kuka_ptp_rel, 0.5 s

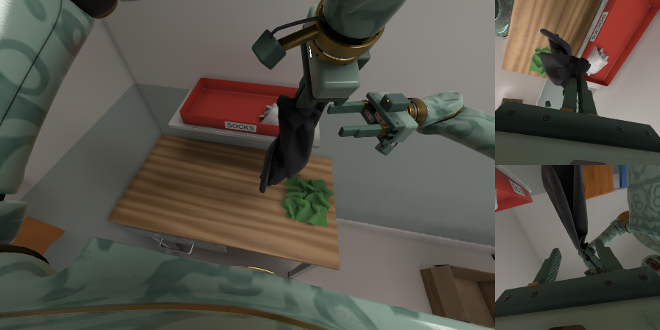R joints 74 50 -85 87 -31 81 59, 428 -113 1292, -27 96 -1, -96 -27 2, 60. L joints 113 5 -86 101 -135 125 156, 398 -24 1352, 41 11 -90, 88 23 43, 5. Torso joints 527. Base. Head 11 54. Camera 92 14 1554, 57 12 -81, 20 -98 0

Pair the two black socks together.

R: PTP_REL {A1 -1.56, A2 -1.15, A3 -0.08, A4 2.72, A5 1.00, A6 -4.85, A7 0.96}
R: GRIP(66.1)
L: GRIP(7.1)
